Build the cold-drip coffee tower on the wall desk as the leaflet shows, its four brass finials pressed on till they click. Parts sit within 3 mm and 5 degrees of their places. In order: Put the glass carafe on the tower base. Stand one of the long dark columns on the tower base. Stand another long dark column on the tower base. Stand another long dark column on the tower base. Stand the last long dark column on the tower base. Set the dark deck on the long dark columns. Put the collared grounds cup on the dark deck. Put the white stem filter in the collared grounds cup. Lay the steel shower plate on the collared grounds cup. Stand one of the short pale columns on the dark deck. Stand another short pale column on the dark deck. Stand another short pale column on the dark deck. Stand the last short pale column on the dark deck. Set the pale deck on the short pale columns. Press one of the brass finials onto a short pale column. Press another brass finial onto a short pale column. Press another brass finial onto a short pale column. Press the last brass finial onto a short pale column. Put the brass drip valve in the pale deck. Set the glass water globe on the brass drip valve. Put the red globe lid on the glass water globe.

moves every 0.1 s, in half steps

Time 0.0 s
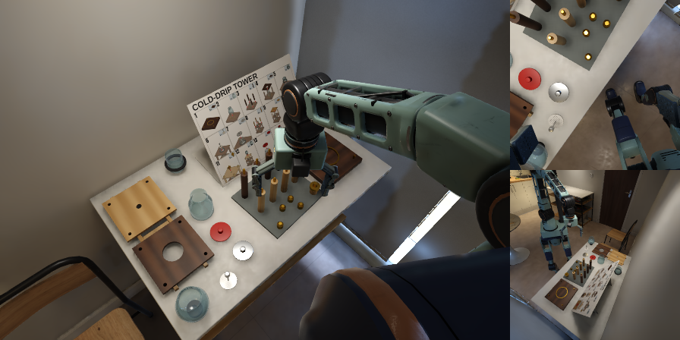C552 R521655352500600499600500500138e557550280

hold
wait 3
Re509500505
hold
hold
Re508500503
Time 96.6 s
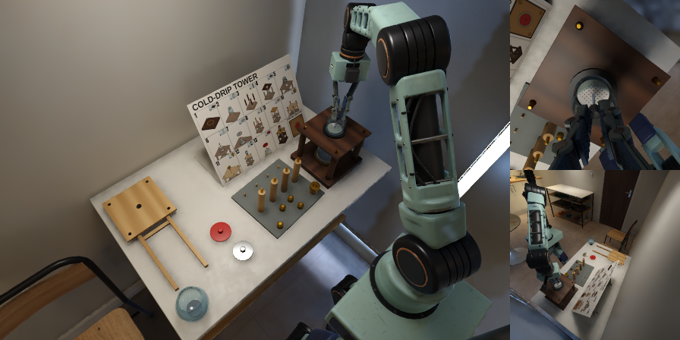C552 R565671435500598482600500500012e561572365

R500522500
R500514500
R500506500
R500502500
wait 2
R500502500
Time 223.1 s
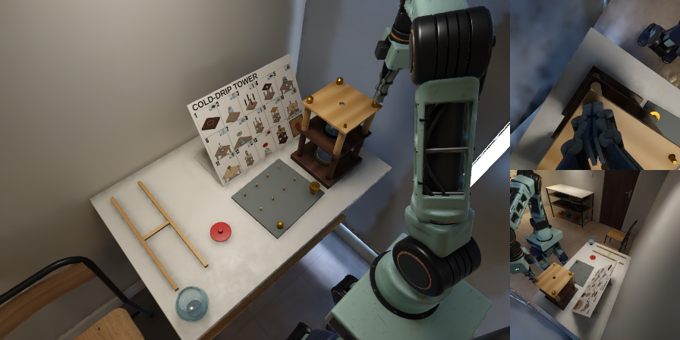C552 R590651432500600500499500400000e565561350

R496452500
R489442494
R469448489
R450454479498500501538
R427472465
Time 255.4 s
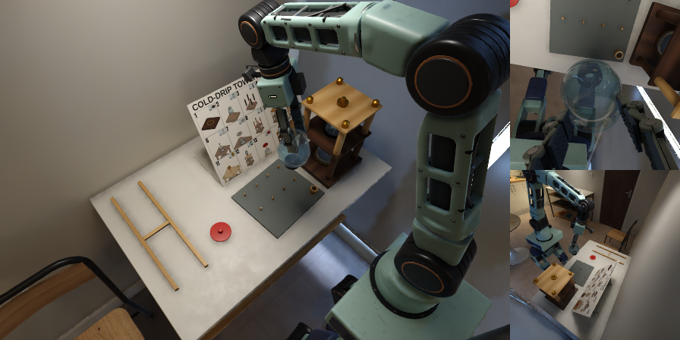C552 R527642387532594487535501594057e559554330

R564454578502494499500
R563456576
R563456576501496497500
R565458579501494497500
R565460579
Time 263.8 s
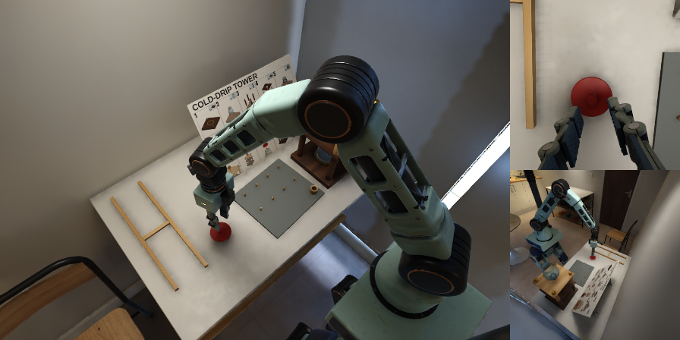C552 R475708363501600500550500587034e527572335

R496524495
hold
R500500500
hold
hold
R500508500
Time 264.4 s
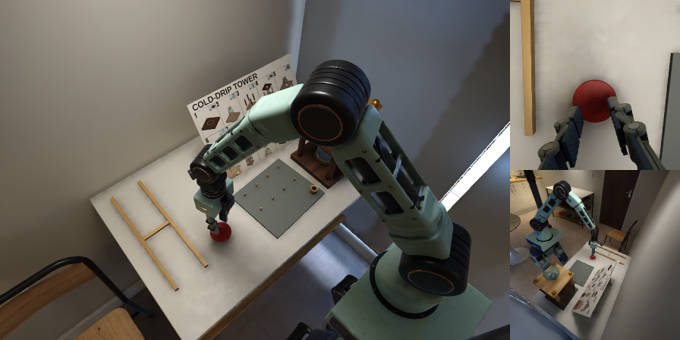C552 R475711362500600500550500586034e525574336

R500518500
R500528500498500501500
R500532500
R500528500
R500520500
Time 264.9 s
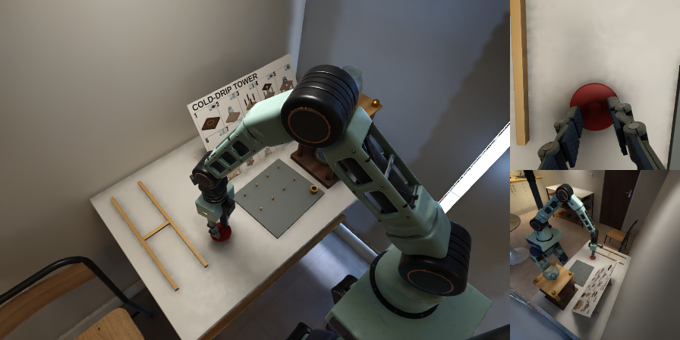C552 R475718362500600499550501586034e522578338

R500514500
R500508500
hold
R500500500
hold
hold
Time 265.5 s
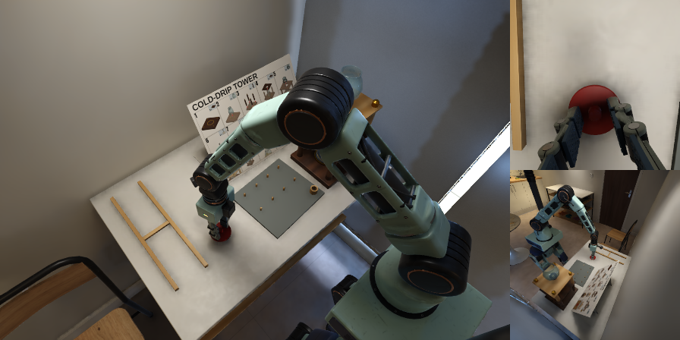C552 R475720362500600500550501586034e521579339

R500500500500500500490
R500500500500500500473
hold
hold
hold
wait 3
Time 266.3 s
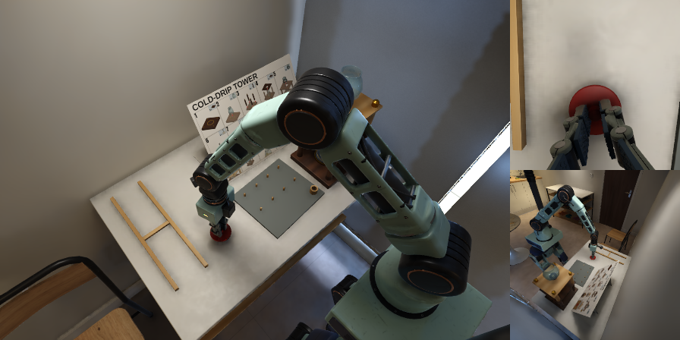C552 R475720362500600500550501586015e521579339

hold
hold
R500494500
R500482500
R503468501
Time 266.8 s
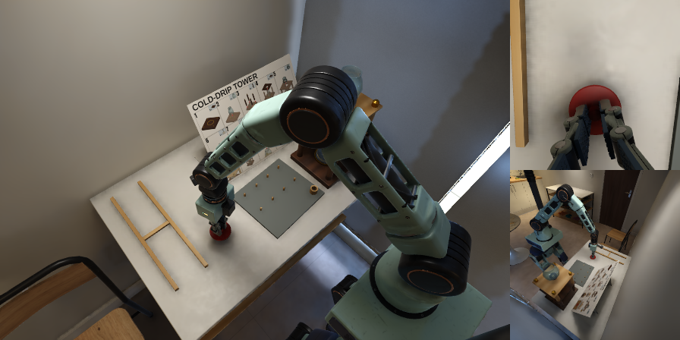C552 R475717362500600500550501586014e522578338

R506458504
R513448510
R522440517
R532428526
R539418532
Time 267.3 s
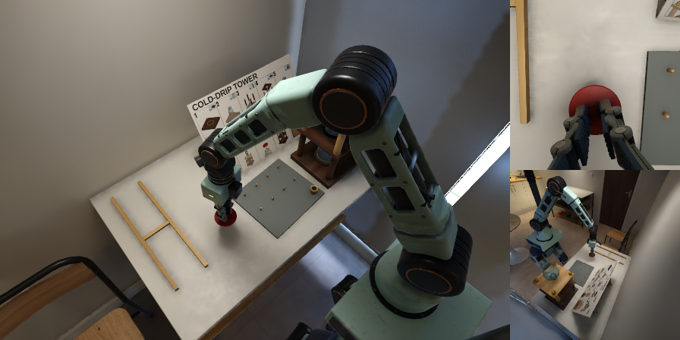C552 R481700367499600500550501586014e532568336

R547412537
R551412540
R552412542
R554414543
R554418543501500497500
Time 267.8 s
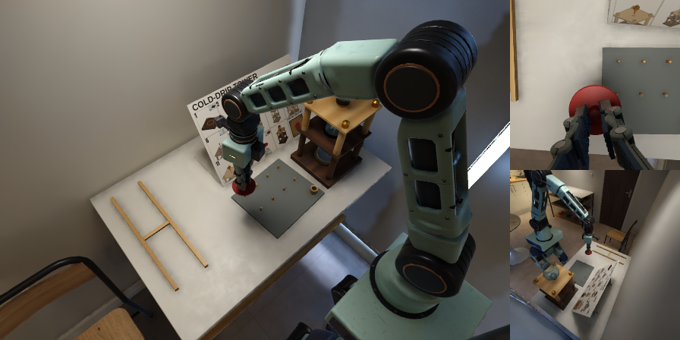C552 R495676378499600499550501586014e550558332

R558418546
R558418548
R561420549
R561424549
R562426550
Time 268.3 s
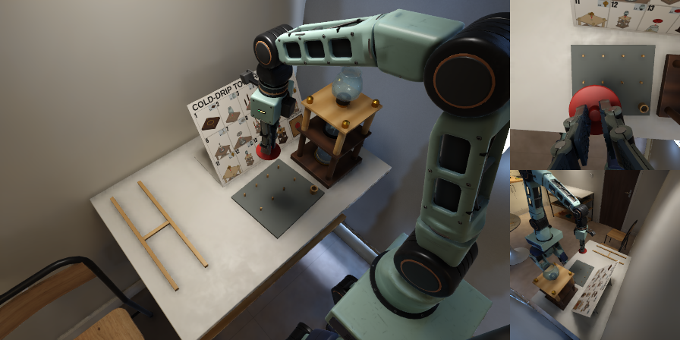C552 R511654391499600500550501586014e563553328

R563428550
R564430552
R567430553
R568432555
R569436554
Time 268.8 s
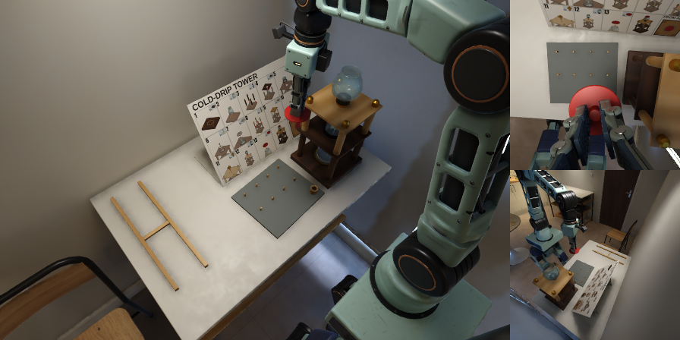C552 R529634405499600500550501587014e568551327

R570440556
R572442559501500497500
R576446560
R576454560
R580460563
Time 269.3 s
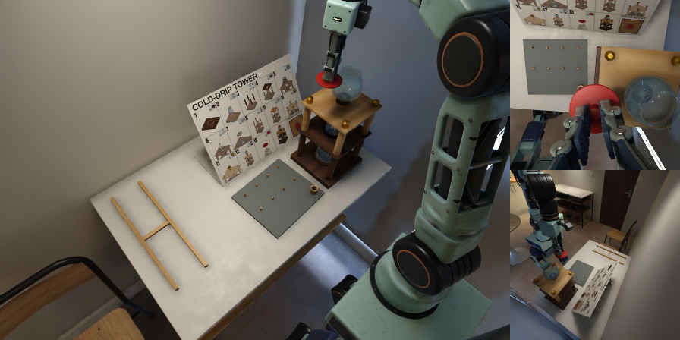C552 R549620422500600500550500587014e570553335

R580468563
R571484557
R558500546
R538516530
R519520516
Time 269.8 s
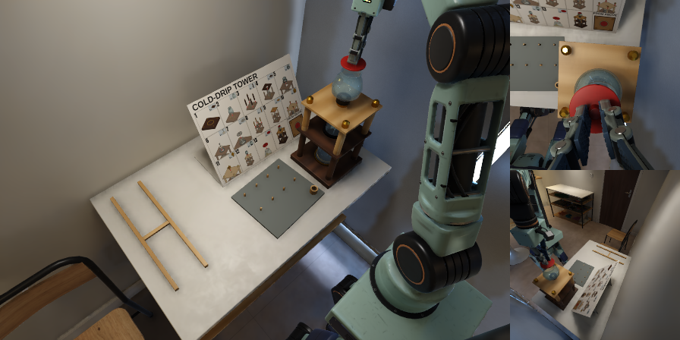C552 R565619434500600500550501587014e571558346

R507512506
hold
hold
hold
hold
R498504501
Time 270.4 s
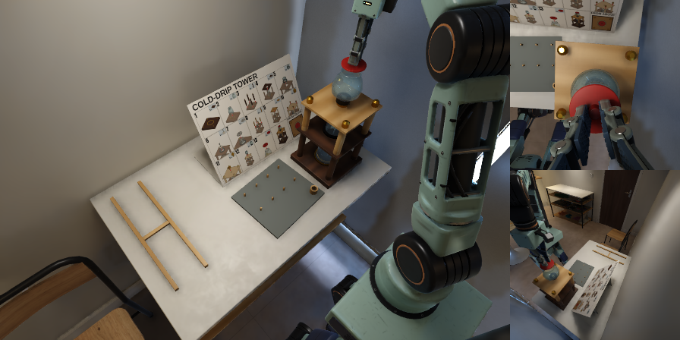C552 R565620434500600500550500587014e571558347

R498508501
R500510500
R500508500
R500508500
R500508500
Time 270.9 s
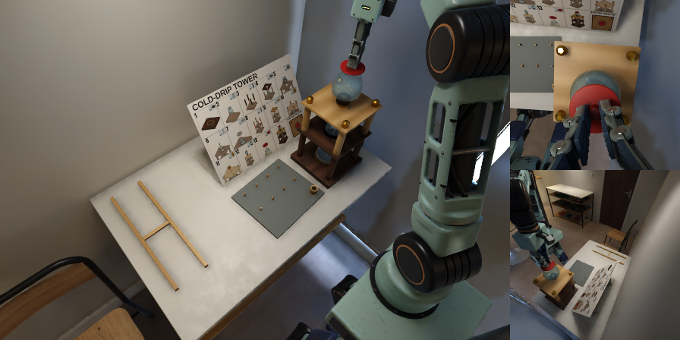C552 R565622434500600500550500587014e571558347

R500510500
R500508500
R500506500
R500506500
R500506500
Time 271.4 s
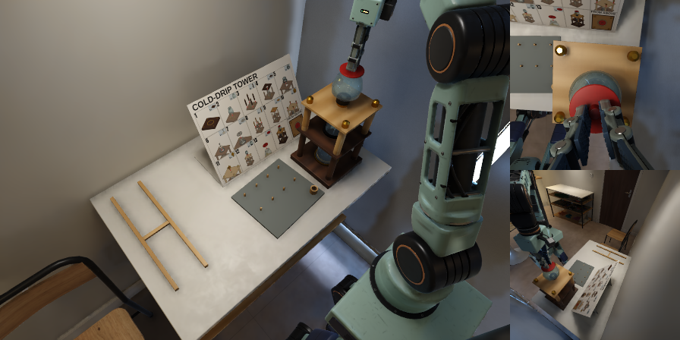C552 R565624434500600500550500587014e571558346

R500506500
R500504500
R500504500
R500506500
R500508500
R500500500
R501500502
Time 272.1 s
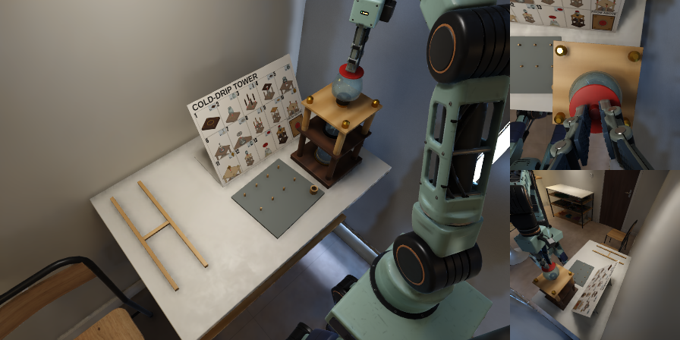C552 R565625434500600500550500587014e571558346

hold
hold
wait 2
R500500500500500500515
hold
hold
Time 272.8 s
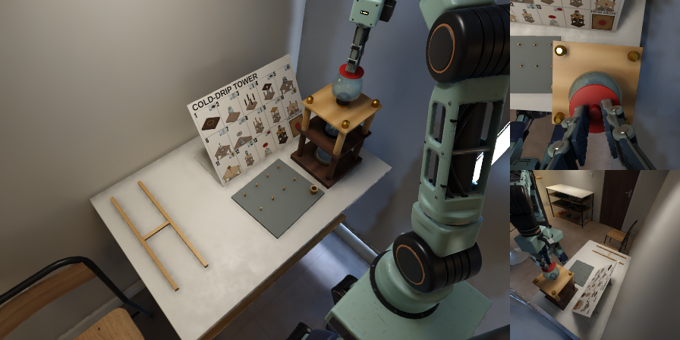C552 R565625434500600500550500587023e571558347

hold
hold
R500496500
R500488500
R500480500
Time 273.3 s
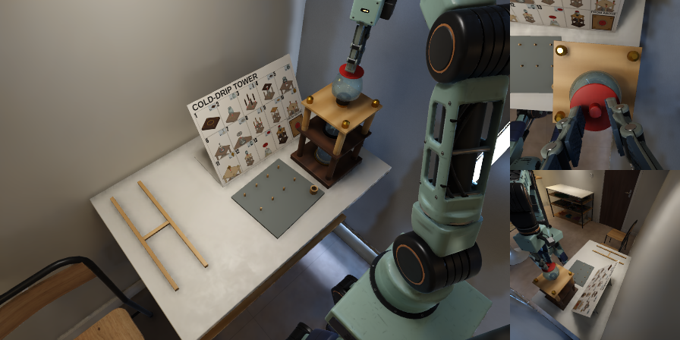C552 R565623434500600500550500587029e571558347

R502476499
R512476493
R526478485
R544482476
R559488465500500500540
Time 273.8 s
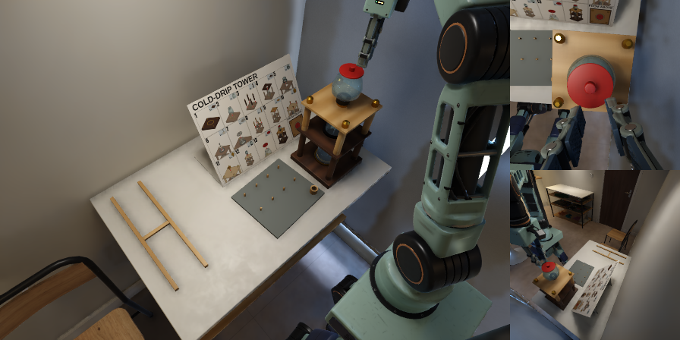C552 R572617430500600500550500587029e573556344

R573494457500500500540
R584498451500500500540
R582502452499500498540
R571506458499500498540
R551512471500500500540
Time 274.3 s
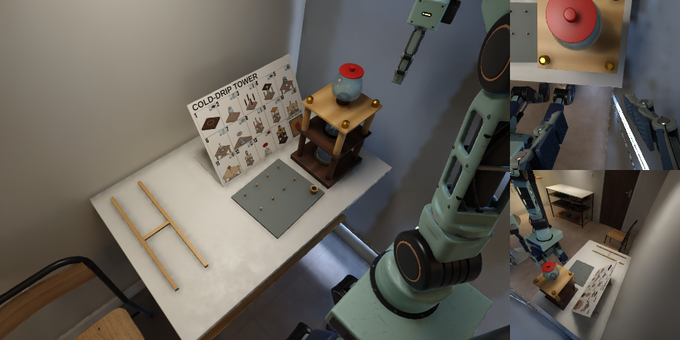C552 R592618418500600501550499587081e580552332

R534516482498500501540
R518512491497500499540
R506506498499500498535
hold
hold
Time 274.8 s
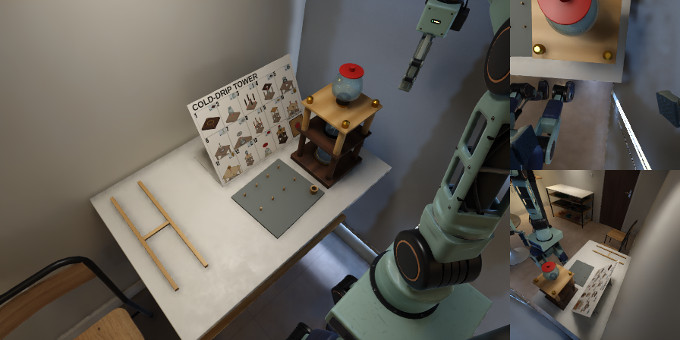C552 R596620416500600500550500587138e581551330

R498500501
hold
hold
hold
hold
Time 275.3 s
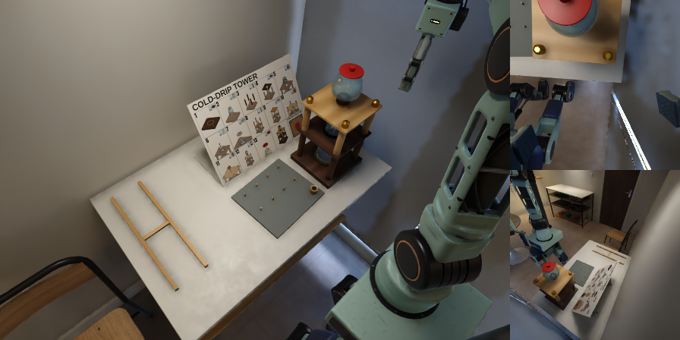C552 R596620417500600500550500587138e581551330

hold
hold
hold
hold
hold
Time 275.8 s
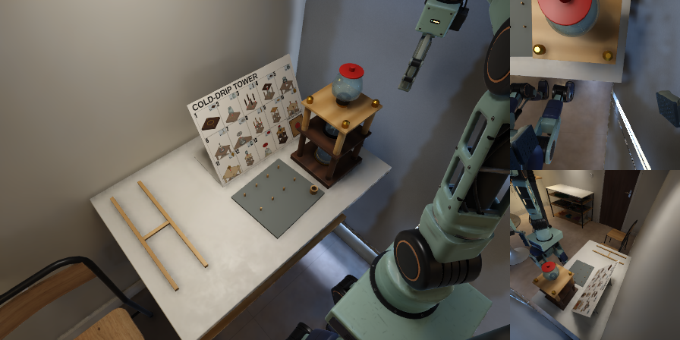C552 R596620417500600500550500587138e581551330

done
